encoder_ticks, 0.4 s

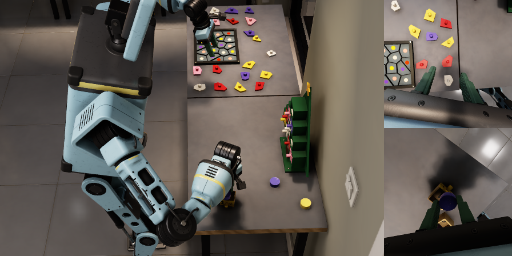R joints 60 48 -65 119 61 -95 109, 368 -218 74, 0 0 -100, -71 -71 0, 35. L joints 111 96 -104 135 76 -67 26, 347 398 202, 33 -9 -94, -25 -97 0, 51. Torso joints 491. Base. Camera 283 -1342 1639, -1 67 -74, 100 -1 -3
2725,2595,1306,3407,2736,971,3285,35,3314,3140,859,3580,2911,1281,2347,51,491,0,0,2048

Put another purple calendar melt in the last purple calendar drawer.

2713,2466,1263,3446,2680,900,3426,34,3314,3140,859,3580,2911,1281,2347,51,491,0,0,2048
